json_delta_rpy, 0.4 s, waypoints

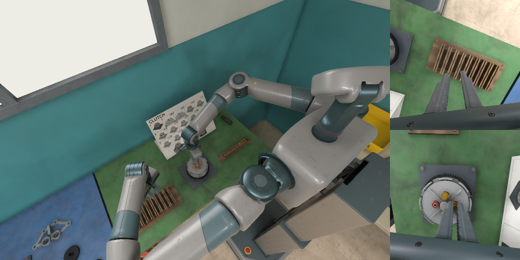R 450 246 109, 0 0 -100, 99 -13 0, 9. L 380 527 198, 1 0 -100, -48 88 0, 25. Base. Camera -1 473 1065, 53 -30 -80, -57 -82 -8

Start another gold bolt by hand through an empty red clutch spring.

{"right": {"position": {"x": 0.1, "y": 0.9, "z": -0.1}, "rotation": {"roll": -0.1, "pitch": 0.0, "yaw": -22.5}, "grip": 0.00}, "left": {"position": {"x": 0.0, "y": -0.3, "z": 0.2}}, "base": {"forward": 0.1, "left": 0.0, "turn_left": 0.0}}
